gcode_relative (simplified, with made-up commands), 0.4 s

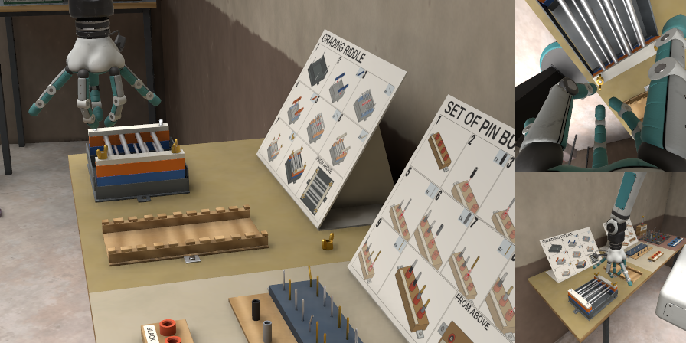R 429 -43 158, 0 0 -100, -6 -100 0, 29, tips 0 -22 146, 111 -36 131, 13 18 146, -13 18 146, -112 -36 129. Base. Camera 145 -1547 578, 34 88 -33, 93 -37 -1

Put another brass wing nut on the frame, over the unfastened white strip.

G91 G1 X-1.6 Y2.8 Z1.1 A-0.2 B-0.1 C0.0 S28.4
M100 (base) 5.6 -14.9 0.0
